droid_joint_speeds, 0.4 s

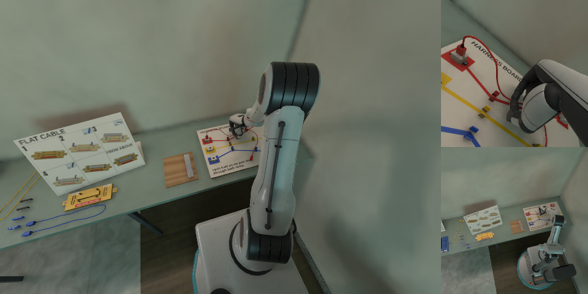R joints 22 30 114 -88 -18 75, 646 -149 830, 2 -1 -100, 100 8 2, 0, tips 25 56 155, 27 73 156, 9 61 97, -14 57 86, -30 58 78. Torso joints 518. Base. Camera 13 134 1580, 59 -18 -79, -29 -96 0

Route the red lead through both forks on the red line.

[-0.09, -0.16, 0.24, 0.41, 0.12, -0.32, 1.00, 0.000, 0.000, 0.000, 0.000, 0.000, 0.000, 0.000, 0.002, -0.013, -0.002, 0.002, -0.009, -0.002, 0.002, -0.010, 0.000, 0.000, 0.000, 0.000]
